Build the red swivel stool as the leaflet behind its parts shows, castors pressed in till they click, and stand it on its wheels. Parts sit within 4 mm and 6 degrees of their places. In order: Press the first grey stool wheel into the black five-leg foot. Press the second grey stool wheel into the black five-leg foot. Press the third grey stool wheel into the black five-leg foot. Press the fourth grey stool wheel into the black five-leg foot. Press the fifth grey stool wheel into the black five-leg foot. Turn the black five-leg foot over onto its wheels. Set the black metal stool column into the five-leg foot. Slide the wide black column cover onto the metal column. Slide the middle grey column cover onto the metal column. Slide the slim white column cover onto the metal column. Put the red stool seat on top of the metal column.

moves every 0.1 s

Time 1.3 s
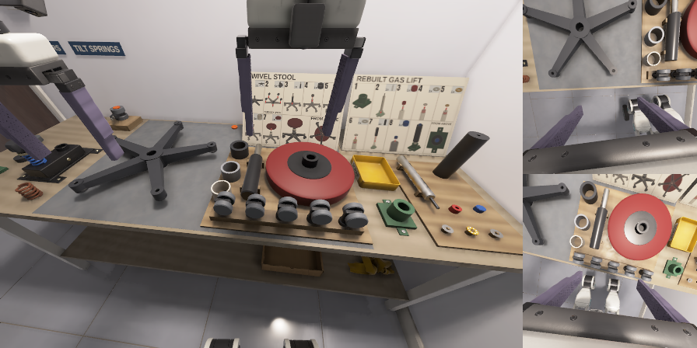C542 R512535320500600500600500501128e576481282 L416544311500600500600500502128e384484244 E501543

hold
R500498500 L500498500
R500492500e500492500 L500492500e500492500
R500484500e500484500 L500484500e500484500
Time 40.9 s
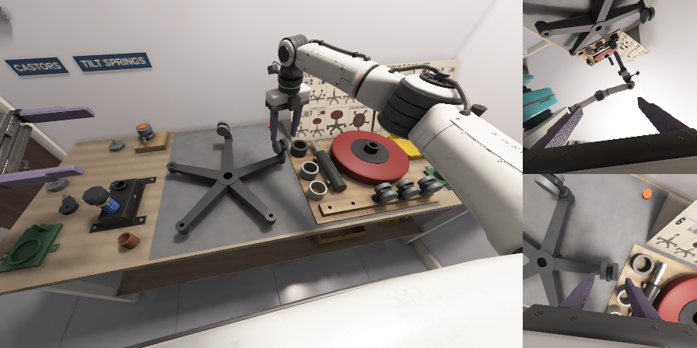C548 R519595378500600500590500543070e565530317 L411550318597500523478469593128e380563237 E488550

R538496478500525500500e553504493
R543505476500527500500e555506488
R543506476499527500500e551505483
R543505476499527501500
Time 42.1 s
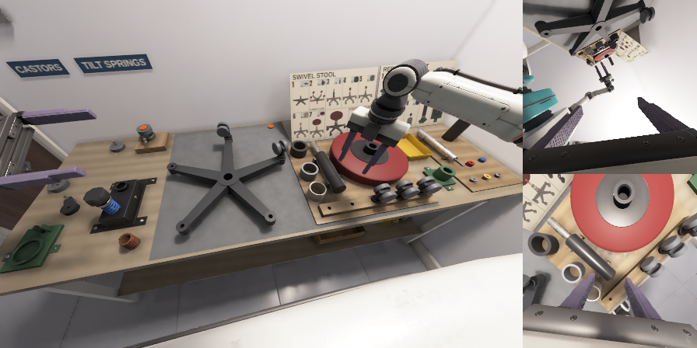C548 R577599347500600500570500429070e623535288 L411551318597500523478469593128e380564237 E488550

R543505476500527500500
R543505476499527500500
R542505477499526500500
R535504481500522500500
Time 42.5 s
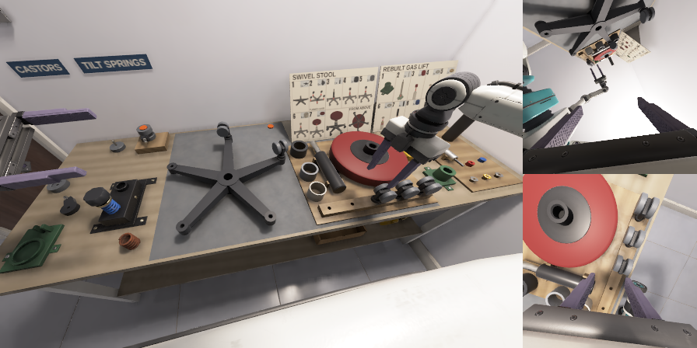C548 R596602337500600500536500407070e633532272 L411551318597500523478469593128e380564237 E488550

R527504485500516500500
R515502491499509500500
hold
hold
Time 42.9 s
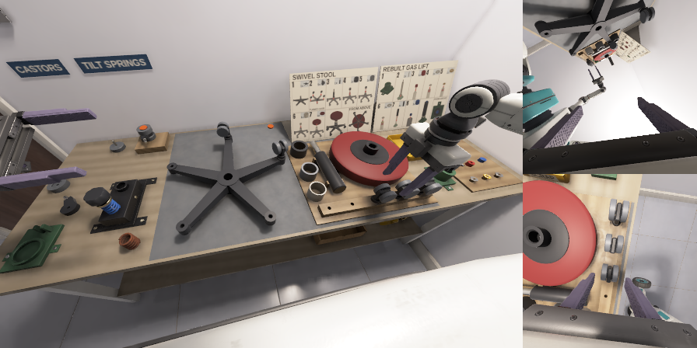C548 R603602333499600500520500402070e635530266 L411551318597500523478469593128e380564237 E488550

hold
R500511500
R500523500500499499500
R500528500
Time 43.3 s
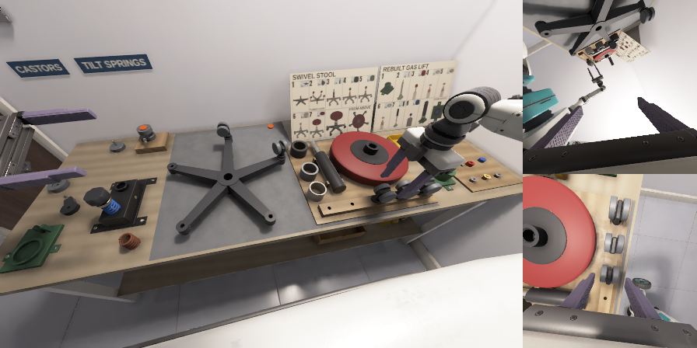C548 R603606333500600500520500402070e635531266 L411551318597500523478469593128e380564237 E488550

R500527501501499500500
R500523500
R500519500500499500460
R500511500500500500460
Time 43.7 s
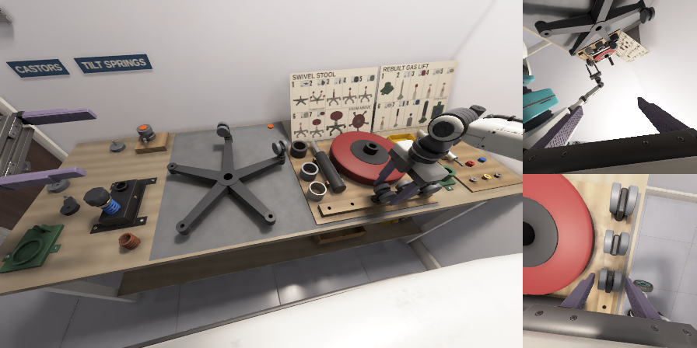C548 R603618334500600500522500402070e634533268 L411551318597500523478469593128e380564237 E488550

R500504500500500500460
R501501500500500500460
R500500500500500500460
R500500500500500500490
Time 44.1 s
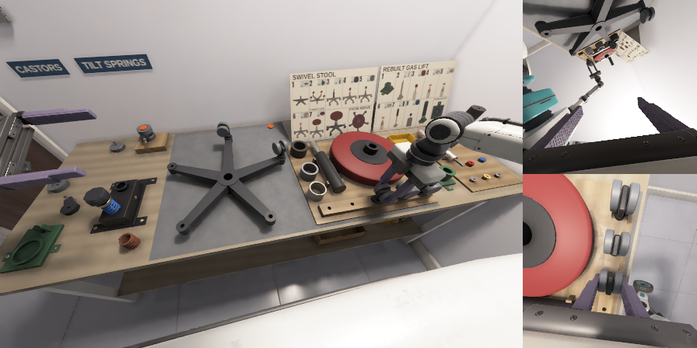C548 R603619334500600500522500402046e634533268 L411551318597500523478469593128e380564237 E488550

R500500500500500500490
R500500500500500500490
hold
hold
hold
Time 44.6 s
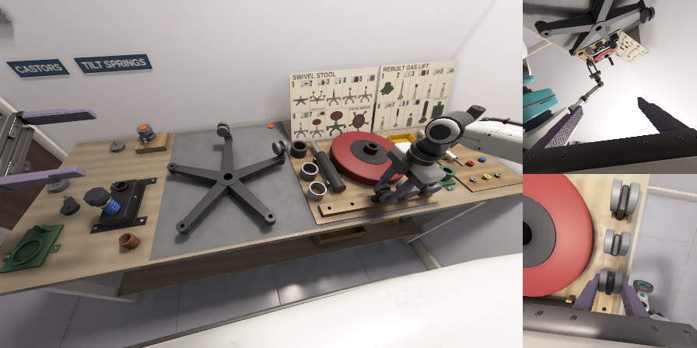C548 R603619334500600500522500402046e634533268 L411551318597500523478469593128e380564237 E488550

hold
R500483500
R498465500
R489455498500498500500
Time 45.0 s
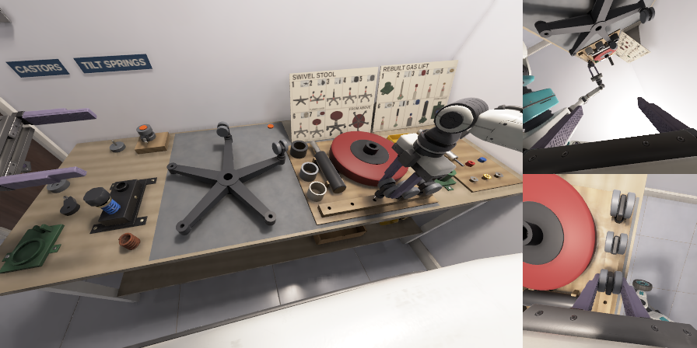C548 R603609333500600500522500402046e635532267 L411551318597500523478469593128e380564237 E488550

R477456496500496500500
R461470494500493500500
R448487493500490500500
R442497492499489500500
